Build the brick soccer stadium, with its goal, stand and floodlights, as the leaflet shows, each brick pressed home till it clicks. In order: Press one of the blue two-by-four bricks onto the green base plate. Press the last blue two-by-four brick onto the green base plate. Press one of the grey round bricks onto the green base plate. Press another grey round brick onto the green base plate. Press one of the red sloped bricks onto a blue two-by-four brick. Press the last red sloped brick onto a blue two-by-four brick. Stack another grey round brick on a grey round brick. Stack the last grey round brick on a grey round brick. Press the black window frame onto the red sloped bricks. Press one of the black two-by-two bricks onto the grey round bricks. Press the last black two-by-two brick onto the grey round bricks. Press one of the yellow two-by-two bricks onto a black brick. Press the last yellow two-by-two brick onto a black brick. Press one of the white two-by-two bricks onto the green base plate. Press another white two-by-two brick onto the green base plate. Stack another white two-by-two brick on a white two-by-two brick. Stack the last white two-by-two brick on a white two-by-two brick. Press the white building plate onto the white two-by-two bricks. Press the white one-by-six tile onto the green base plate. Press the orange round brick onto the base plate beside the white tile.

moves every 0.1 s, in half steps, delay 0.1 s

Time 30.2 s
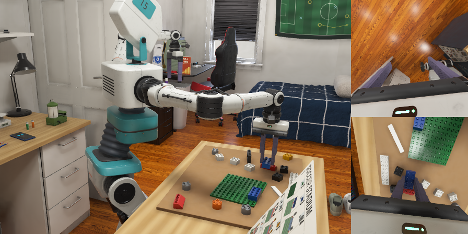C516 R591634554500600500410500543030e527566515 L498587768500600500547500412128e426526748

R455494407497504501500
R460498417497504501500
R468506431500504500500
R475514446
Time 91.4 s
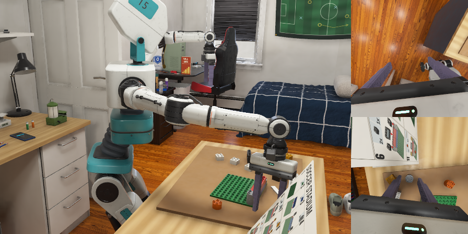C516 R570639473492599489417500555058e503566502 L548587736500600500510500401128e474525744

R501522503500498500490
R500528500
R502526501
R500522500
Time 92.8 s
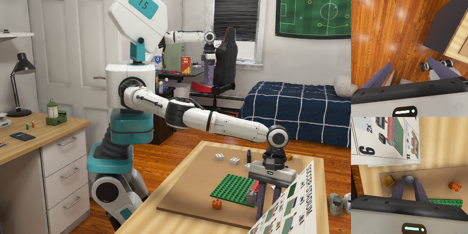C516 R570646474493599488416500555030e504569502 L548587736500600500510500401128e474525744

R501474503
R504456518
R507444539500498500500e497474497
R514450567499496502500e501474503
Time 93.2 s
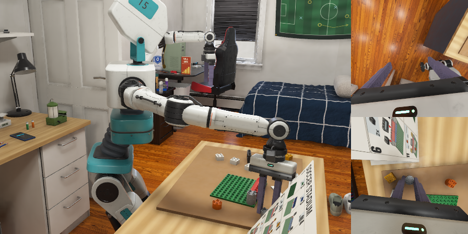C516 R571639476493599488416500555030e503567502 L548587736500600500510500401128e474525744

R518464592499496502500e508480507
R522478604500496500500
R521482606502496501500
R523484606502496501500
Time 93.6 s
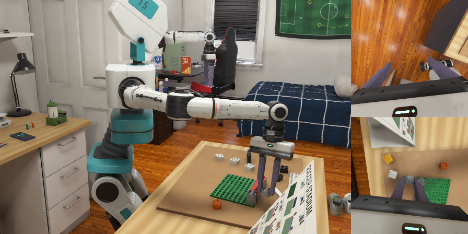C516 R575632496493599487415501552030e504563503 L548588736500600500510500401128e474525744

R523486606502496501500
R521486606502496501500
R523486602502496501500
R522490593500496500500
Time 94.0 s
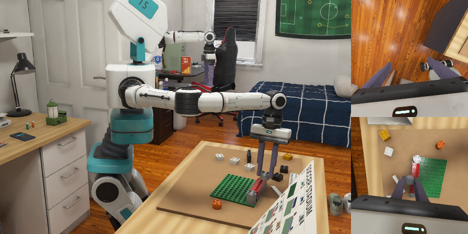C516 R580628519493599488413500549030e511561508 L548587736500600500510500401128e474525744

R517498583500496500500
R513512564
R509524546502498501500
R506526524e509504512
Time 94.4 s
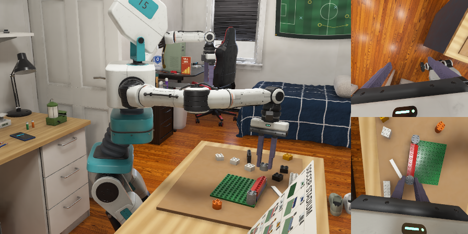C516 R583629535493599487412500547030e518561516 L548587736500600500510500401128e474525744

R504522508501498498500e503498503
R500516500e499500497
R498510499e501504498
hold
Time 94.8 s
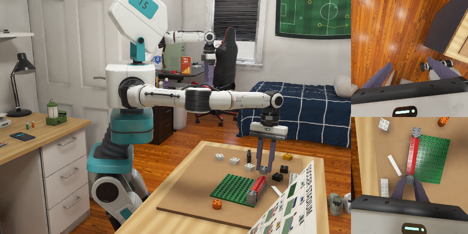C516 R584634537494599488411500546030e519561517 L548587736500600500510500401128e474525744

hold
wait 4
R502502501
R504506501500498500500
R501512503
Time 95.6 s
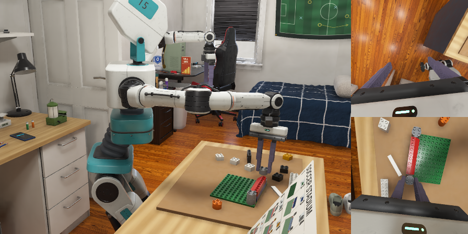C516 R584634537494599488411500546030e519562517 L548587736500600500510500401128e474525743

R500514500
R499514497
R499510497
R500508500
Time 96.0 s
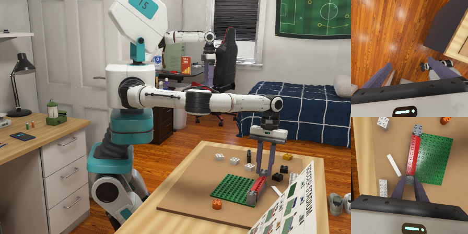C516 R584637537494599487411500545030e519563517 L548587736500600500510500401128e474525743

R500508500
R500508500
R500506500
R500506500
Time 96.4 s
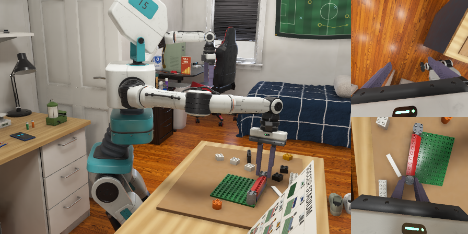C516 R584639537494599487411500545030e519563517 L548587736500600500510500401128e474525744

R500508500
R500512500
R500514500
R500518500
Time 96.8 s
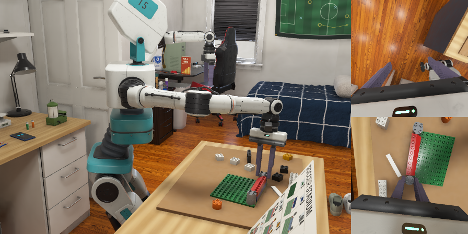C516 R584639537494599487411500546030e519564517 L548587736500600500510500401128e474525744

R500518500
R500520500
R500522500
R500524500
hold
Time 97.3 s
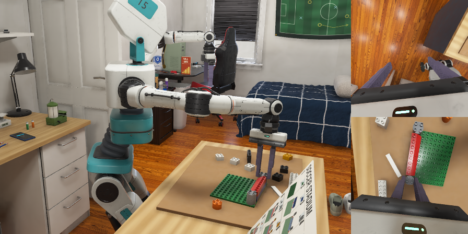C516 R584640537494599487411500546030e520564518 L548587736500600500510500401128e474525744

hold
R500512500
R498502499500500500512
R498500499
hold
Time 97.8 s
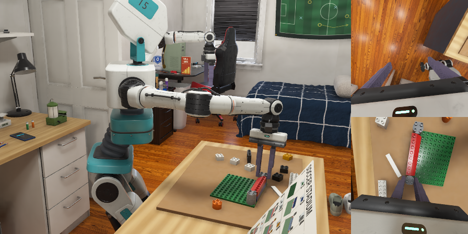C516 R584640537494599487411500546030e519564517 L548588736500600500510500401128e474525744

hold
hold
hold
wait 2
R502484501
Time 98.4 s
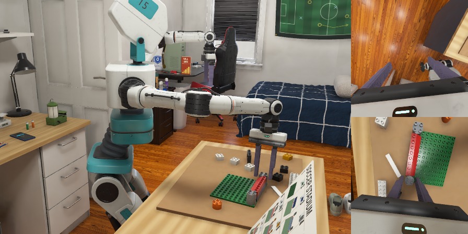C516 R584640537494599487411500546042e519564517 L548587736500600500510500401128e474525743

R501468504500498500500
R501458528502494501500
R499460555503490499500
R499470585505486498500
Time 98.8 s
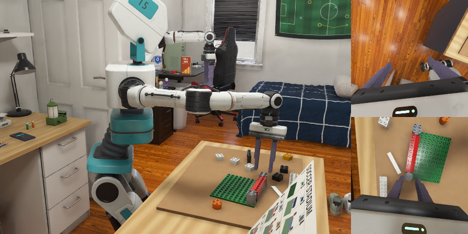C516 R584633541494599488410500543042e519562518 L548587736500600500510500401128e474525743

R499484602507484498500
R499492608510484497500
R498496610510484495500
R497496609510486497500
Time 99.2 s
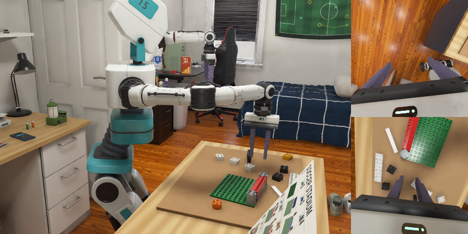C516 R584630563498600493405500532042e523560523 L548587736500600500510500401128e474525743

R497496607511486498500
R499498597509486499500e523496547
R498502587504486499500e521494548
R499508572503490499500
